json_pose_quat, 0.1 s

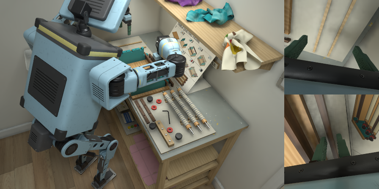R 591 -141 33, 0 0 -100, 90 -44 0, 24. L 624 216 171, 0 0 -100, 29 96 0, 110. Base. Camera -424 -800 992, 55 44 -71, 65 -76 3
{"right": {"position": [0.591, -0.141, 0.033], "rotation": [0.000, -0.849, -0.529, 0.001], "gripper": 0.024}, "left": {"position": [0.624, 0.216, 0.171], "rotation": [0.000, 0.149, 0.989, 0.000], "gripper": 0.110}, "base": [0.000, 0.000, 0.000]}

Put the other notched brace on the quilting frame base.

{"right": {"gripper": 0.002}}
